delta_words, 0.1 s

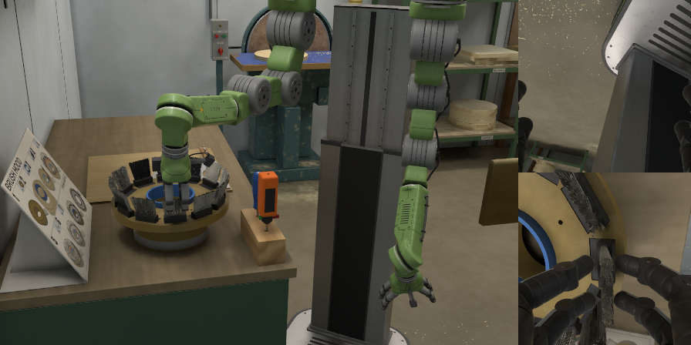R -193 575 1230, -6 96 26, 22 27 -94, 16, tips 18 -15 145, 18 16 146, -18 16 146, -18 -16 146. L 468 981 1437, 23 85 48, -97 23 5, 126, tips 18 74 147, 18 -74 147, -18 -74 147, -18 74 147. Base. Camera 1577, 1 37 93, 100 -2 0

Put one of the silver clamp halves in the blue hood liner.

R up 16 near 2 open 9t500495501i500504501m500505501r500495501 L right 0 B500500500
